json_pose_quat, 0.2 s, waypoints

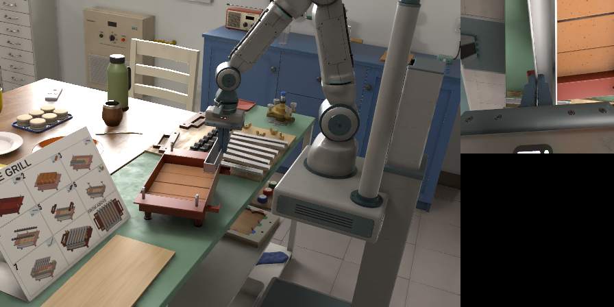R 367 131 159, 0 0 -100, 98 22 0, 3. Base. Camera -164 1429 802, 33 -84 -43, -92 -39 7
{"arm": {"position": [0.367, 0.131, 0.159], "rotation": [0.001, 0.625, 0.780, -0.002], "gripper": 0.003}, "base": [0.000, 0.000, 0.000]}

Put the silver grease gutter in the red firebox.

{"arm": {"position": [0.335, 0.178, 0.153], "rotation": [-0.003, 0.615, 0.789, -0.001], "gripper": 0.000}}
